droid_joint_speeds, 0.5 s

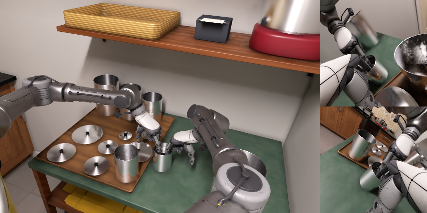R joints 82 20 -74 63 116 -64 -61, 674 90 79, 0 0 -100, -34 94 0, 60, tips 10 -2 134, 17 101 136, 7 47 80, -11 43 71. L joints 51 63 -53 108 91 -56 -22, 627 224 79, 0 0 -100, -34 94 0, 60, tips 10 3 134, 16 -101 136, 7 -47 80, -11 -44 71. Torso joints 748. Base. Camera 153 -344 733, 58 62 -52, 75 -66 5

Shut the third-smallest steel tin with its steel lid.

[0.07, 0.06, 0.06, 0.08, 0.02, -0.06, 0.09, 0.40, 0.000, 0.000, 0.000, 0.000, 0.004, -0.002, 0.000, 0.000, 0.000, 0.000, 0.000, 0.000, 0.08, 0.05, 0.06, 0.05, 0.08, -0.09, 0.06, 0.40, 0.000, 0.000, 0.000, 0.000, -0.008, -0.002, 0.000, 0.000, 0.000, 0.000, 0.000, 0.000, 0.000, 0.000, 0.000, 0.000]
